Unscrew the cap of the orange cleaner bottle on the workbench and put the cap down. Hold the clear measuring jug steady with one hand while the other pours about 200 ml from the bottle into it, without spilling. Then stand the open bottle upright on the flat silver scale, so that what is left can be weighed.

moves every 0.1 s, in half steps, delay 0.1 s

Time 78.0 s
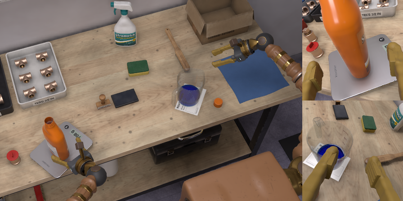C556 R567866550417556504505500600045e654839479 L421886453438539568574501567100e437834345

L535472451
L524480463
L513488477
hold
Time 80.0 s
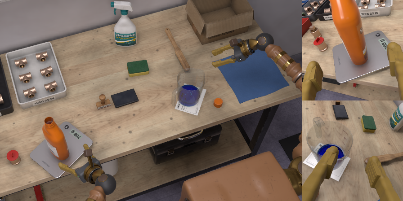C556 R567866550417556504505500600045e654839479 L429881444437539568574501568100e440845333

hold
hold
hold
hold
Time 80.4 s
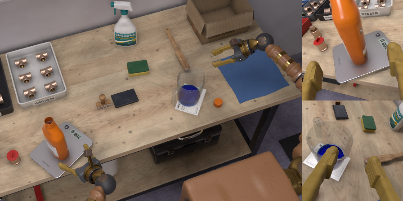C556 R567866550417556504505500600045e654839479 L429881444437539568574501568100e440845333

hold
hold
hold
hold
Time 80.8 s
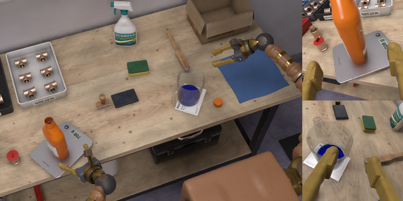C556 R567866550417556504505500600045e654839479 L429881444437539568574501568100e440845333

done
